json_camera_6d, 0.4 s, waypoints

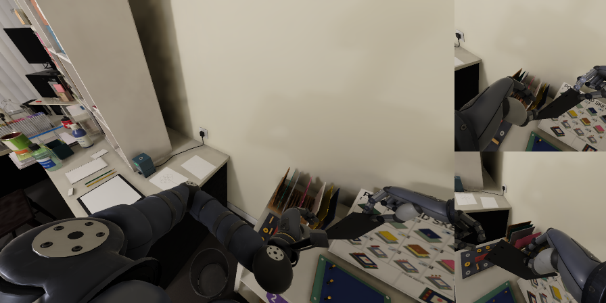R 396 173 415, -31 71 64, -7 -68 73, 0, tips 15 39 124, 24 53 125, 6 54 125, -10 43 56, -22 42 51. L 251 213 433, 86 35 38, 8 63 -77, 16, tips 15 -31 124, 24 -62 125, 6 -62 125, -10 -40 66, -22 -39 59. Base. Camera 739, 0 -77 -64
{"right": {"position": [0.396, 0.173, 0.415], "rotation": [-0.950, -0.178, -0.257, -0.069, -0.683, 0.727], "gripper": 0.000, "thumb": [0.015, 0.039, 0.124], "index": [0.024, 0.053, 0.125], "middle": [0.006, 0.054, 0.125], "ring": [-0.010, 0.043, 0.056], "little": [-0.022, 0.042, 0.051]}, "left": {"position": [0.251, 0.213, 0.433], "rotation": [0.511, -0.691, -0.512, 0.078, 0.630, -0.773], "gripper": 0.016, "thumb": [0.015, -0.031, 0.124], "index": [0.024, -0.062, 0.125], "middle": [0.006, -0.062, 0.125], "ring": [-0.010, -0.040, 0.066], "little": [-0.022, -0.039, 0.059]}, "base": [0.000, 0.000, 0.000]}

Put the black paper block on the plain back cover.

{"right": {"position": [0.396, 0.172, 0.415], "rotation": [-0.950, -0.177, -0.257, -0.070, -0.682, 0.728], "gripper": 0.000, "thumb": [0.017, 0.056, 0.117], "index": [0.022, 0.044, 0.122], "middle": [0.005, 0.046, 0.121], "ring": [-0.010, 0.043, 0.056], "little": [-0.022, 0.042, 0.051]}, "left": {"position": [0.297, 0.236, 0.447], "rotation": [0.509, -0.708, -0.491, 0.132, 0.627, -0.768], "gripper": 0.016, "thumb": [0.015, -0.031, 0.124], "index": [0.024, -0.062, 0.125], "middle": [0.006, -0.062, 0.125], "ring": [-0.011, -0.040, 0.066], "little": [-0.021, -0.039, 0.060]}, "base": [0.000, 0.000, 0.000]}
